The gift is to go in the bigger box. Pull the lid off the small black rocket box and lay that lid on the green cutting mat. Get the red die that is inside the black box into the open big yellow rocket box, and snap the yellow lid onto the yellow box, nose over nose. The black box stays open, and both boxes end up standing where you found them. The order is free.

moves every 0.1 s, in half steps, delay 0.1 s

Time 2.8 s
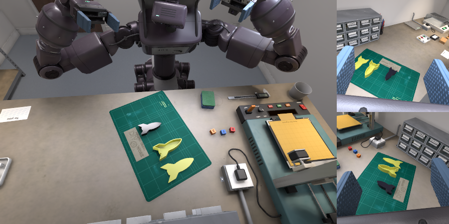C557 R451573379570516430438463430094e367633397 L547559385437510423422497563094e638610396

hold
R502500498502498502500 L490504499502498498500
R508500494502496504500 L476508493504494496500
R513500485506492508500 L447516487508488492500e456448462
R521500479511486511500 L421526480511482487500e423426438
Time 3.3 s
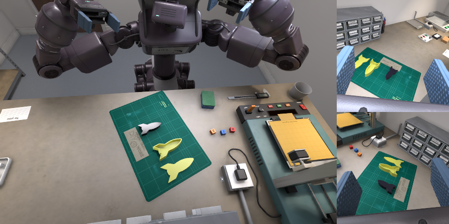C557 R452573378571519432441463428094e366632397 L542561384441514420419497559094e635605393

R529502471515480515500 L401536473513478483500e398416427
R534502466517478517500 L394542471515478483500
R536502464517478519500 L396546469513482485500
R532504466517480519500 L398552465511486489500e391464445
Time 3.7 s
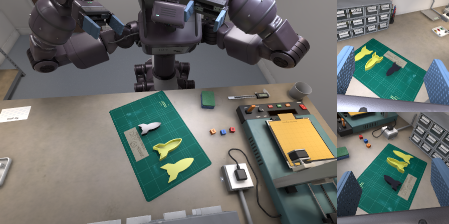C557 R458574372576533444455465418094e365624398 L525568379454526415412501548094e619592382

R528508467519480519500 L404562459506492492500e412486456
R525510471519480519500 L410570454e428512460
R519510473517480517500 L422572456498506498500e446538465
R513514475515482517500e501436524 L436572457496512498500e467556472
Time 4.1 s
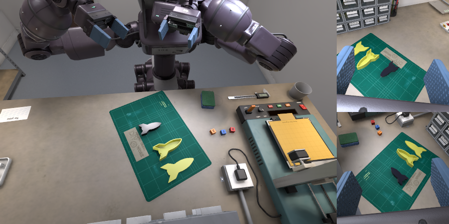C557 R464576365577551462474472408094e364606403 L504582370459530414411505545094e597590371

R507518478515484515500e506456508 L446572455492516498500e487566477
R499526480517484517500e513490477 L451582448488522499500e503580484
R491538478517482519500e516514459 L453592444488528497500e517592489
R481556475519480519500 L461600438490532493500e532594498
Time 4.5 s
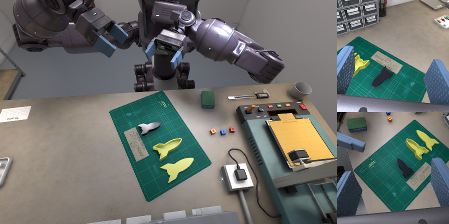C557 R464581361574564478488480403094e366602400 L493598360447526419418510556094e597605367

R473568479517480517500 L467598440491534488500e536582506
R465574484515484513500e489526513 L473590447497532484500e537560512
R463576484512486507500e488544509 L480582453503530480500e529536513
R465580480512486501500e490566501 L486574455509526478500e520510509
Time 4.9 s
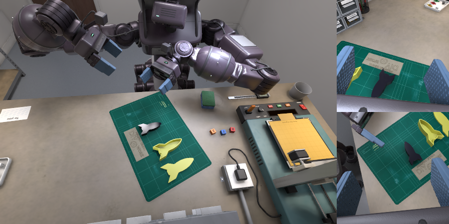C557 R459593358569572493500489401094e366606400 L488615351435528430431518570094e601616368

R467586476512486495500 L488568459515524473500
R474588467511486489500 L488558465521520471500
R482584465511486483500 L489544473525516471500
R494580458511484479500 L491536478527512471500
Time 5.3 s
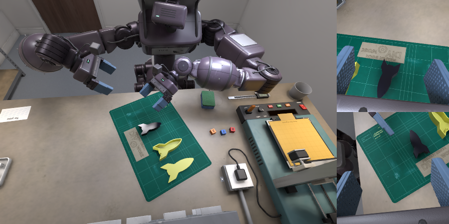C557 R453612351574567507511498401094e365626399 L485628343433551446448520583094e603614369

R500578454511484475500 L493534478526510469500
R507572450511484473500 L493532480526510469500
R512566451509484474500 L493528484529508471500
R517558449507484474500 L493524488529506471500
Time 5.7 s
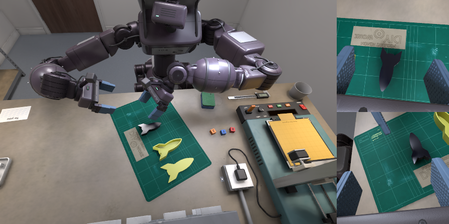C557 R453625343582553519521502402094e368639396 L484634339441570460457515589094e598608367

R519556449507484472500 L493522488529506471500e453476490
R519552445507484472500 L491524486529506471500
R519550443507484474500 L489526485529506473500
R519546439503488480500 L477544477521504479500
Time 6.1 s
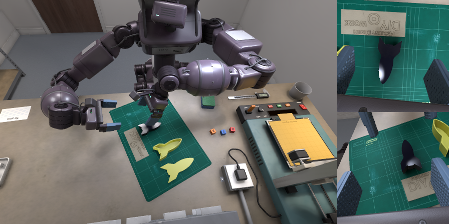C557 R456634333588536530533500405094e379654388 L482638337457588479464504593094e586603365

R498510498502502506500 L506506494494498506500
hold
hold
R494498502500502502500 L494510494
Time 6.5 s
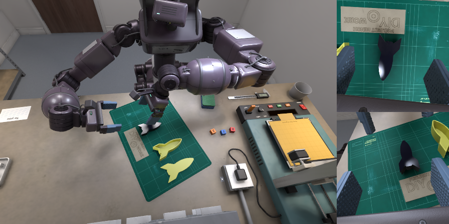C557 R457636333588537530532501405094e379655388 L483638337455586477463505593094e588604365

L494502492
R494508490500500498500e498494500
hold
R497508490e492480500
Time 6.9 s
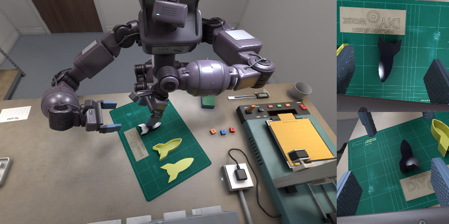C557 R456635333588537530532501405094e379654389 L483639337455586477463505593094e588604365

Re488474503
hold
R502494504500500500500
R500500500
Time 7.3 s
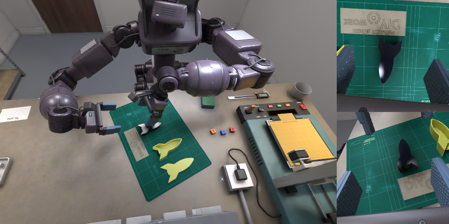C557 R456636332588536530532501405094e377651389 L483638337455586477463505593094e588603365

hold
R500498500e494490502
Re484466505
R500498502e474444509
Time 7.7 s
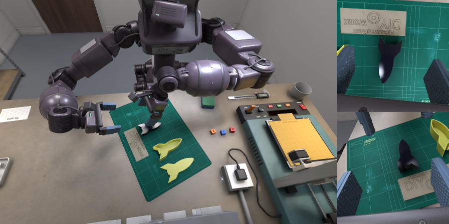C557 R456635332588536530532501405094e376648389 L482638337455586477463505593094e588603365

Re474436509 L500504500
Re478436507
R498502498e482438507
Re484440507
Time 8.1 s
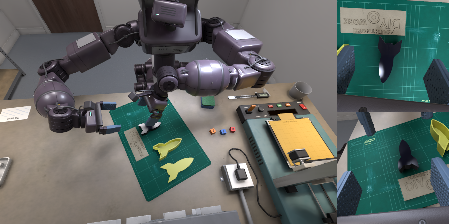C557 R456636332588536531533501405094e371636391 L482638337455586477463505593094e588603365

Re488444505
Re492446504
Re494448504
R498500502e496452504
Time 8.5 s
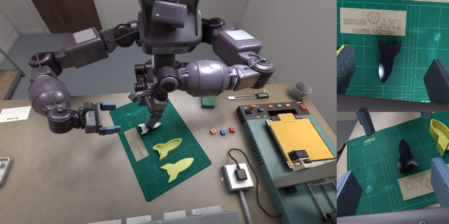C557 R456636332588536531533501405094e370627391 L483638336455586477463505593094e588604365

Re496462504
hold
hold
hold
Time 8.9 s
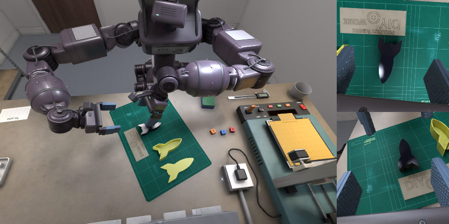C557 R456636332588536531533501405094e369620392 L483639336455586477463505593094e588604365

hold
hold
R500502496 L500504498
R501508488500500498500 L494514492502500498500
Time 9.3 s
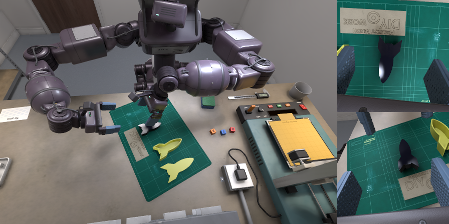C557 R456636332588536531533501405094e369620392 L482638336455586477463505593094e588604365

R507518476500498496500 L483528487506500496500
R512534455502496494500 L471550475510502492500
R517542441504494492500 L464562466511502489500
R515538447502494492500 L468556470510502492500
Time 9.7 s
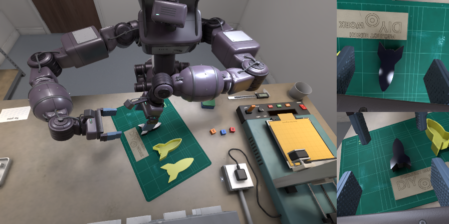C557 R458641324589532533535501406094e374627385 L478647332459590482464502593094e580608363

R510524463502496494500 L477538479506500494500
R505510484500498496500 L490516491
L496506498502500498500
hold
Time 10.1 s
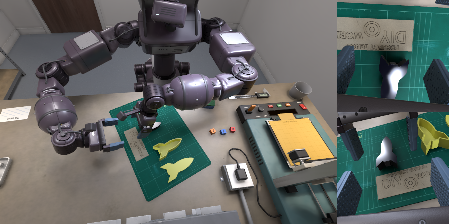C557 R460644319589529536537500407094e379632380 L475652329462591485464501593094e575610362

L500502500
R500500500
hold
L500502500500500500469
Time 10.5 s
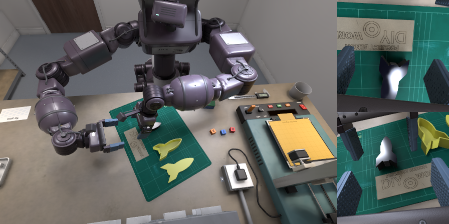C557 R460645319589529535537500407094e379632380 L475652329462591485464500593094e575611362

L500510504
L502520508
L505530512
L504536510
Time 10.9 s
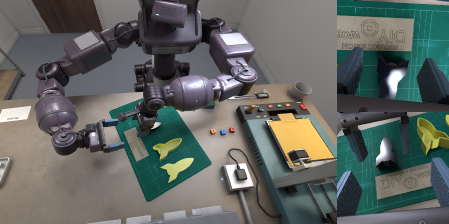C557 R460645319589529535537500407094e379632380 L475655331462591485464500593063e576612362

L502534506
L500530504
L500526502
L500522502500502500500
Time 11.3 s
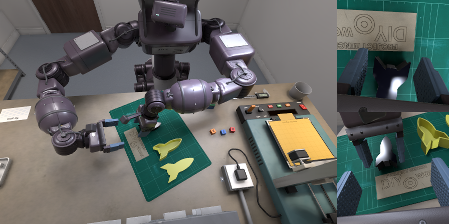C557 R460645319589529535537500407094e379632380 L475662332462591485464500593063e576616362

L500514500
hold
hold
L500500500500500500460
L500500500500500500460
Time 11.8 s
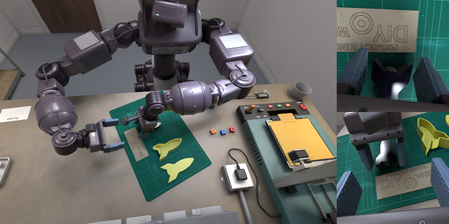C557 R460645319589529535537500407094e379632380 L475663332462591486465500594063e576617362

L500500500500500500460
hold
L500500500500500500460
L500500500500500500460
L500500500500500500490
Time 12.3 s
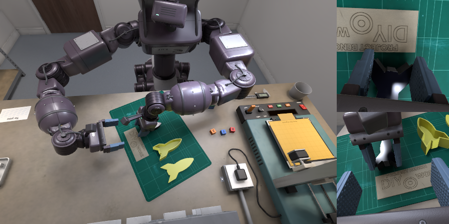C557 R460645319589529535537500407094e379632380 L475664332462591486465500594049e576617362

L500500500500500500490
L500500500500500500490
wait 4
L500488500
L502474500
L506448498e506466502
R502498502 L510434496498500502500e512460503
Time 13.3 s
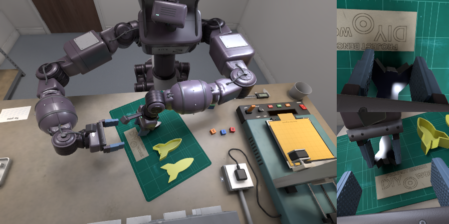C557 R460645319589529535537500407094e379632380 L476659332462591486465500594049e577614362

R514500507 L514430493495498512500e528470507
R531504514 L518442493493498522500e544490508
R555510525e504502496 L519452489491498526500
R572514532e508504494 L519458487489498527500
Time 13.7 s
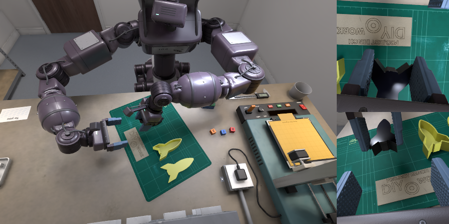C557 R465646322589529535537500407094e379633380 L479646330451585481464500593049e584610364

R572512532 L514466491491498520500
R561512527 L512478495495500514500
R547514520 L504492498498500506500
R537514512
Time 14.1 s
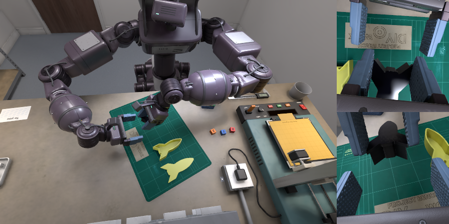C557 R477648327589529535537500407094e381634379 L481641329443579477463500593049e590611365

R520506509
L500498502
hold
hold
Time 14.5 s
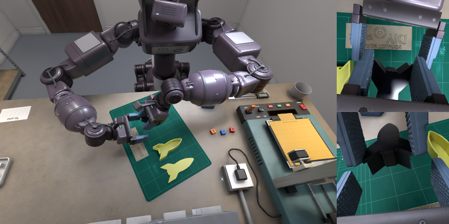C557 R481649329589529535537500407094e382636378 L481641329443579477463500593049e590611365

R500500498
hold
R504500500500500500468
R508502502
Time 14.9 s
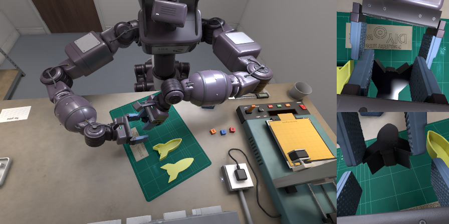C557 R481649329589529535537500407094e382636378 L481641329443579477463500593049e590611365

R512502503
R514502505
R512502503
R506500502
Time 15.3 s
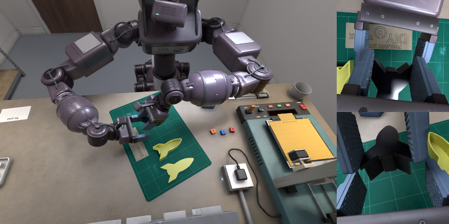C557 R484650330589529535537500407065e383636377 L481641329443579477463500593049e590611365

hold
R500498500500500500460
R500500500500500500460
R500500500500500500460
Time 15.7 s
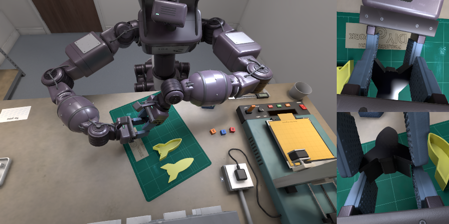C557 R484649330589529535537500407045e383636377 L481641329443579477463500593049e590611365

R500500500500500500490
R500500500500500500490
R500500500500500500490
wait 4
L500494502
L502490502
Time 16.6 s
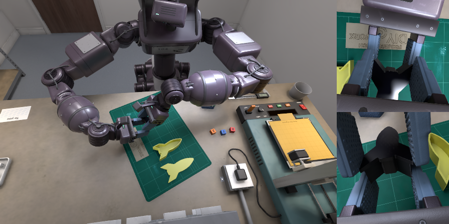C557 R484649330589529535537500407045e383636377 L481641329443579477463500593049e590611365

L504484502
L504480502
L506476502
L506474502
